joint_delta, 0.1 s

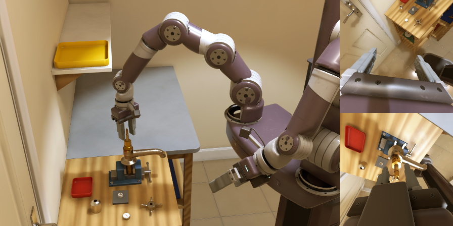R joints 34 37 16 92 0 35 38, 410 -429 999, -1 1 -100, -95 -31 1, 40. L joints 14 -19 25 145 84 36 13, 321 118 1150, 46 -49 -74, -89 -29 -36, 94. Torso joints 809. Base. Camera 809 804 1871, -36 -77 -52, -91 42 0

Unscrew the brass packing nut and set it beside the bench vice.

R501522515495502464552500 B500500500
